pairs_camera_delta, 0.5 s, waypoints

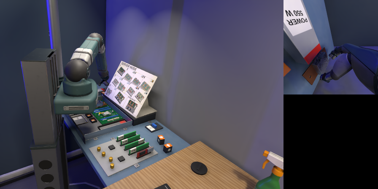R -293 -73 1728, 41 63 66, -58 -37 72, 69, tips 15 5 125, 24 89 125, 7 89 125. Base. Camera 1548, 9 -91 -40

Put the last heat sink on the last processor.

position x=-5 y=+7 z=+1 grip=-1 thumb thumb_x=+0 thumb_y=+0 thumb_z=+0 index index_x=+0 index_y=+0 index_z=+0 middle middle_x=+0 middle_y=+0 middle_z=+0
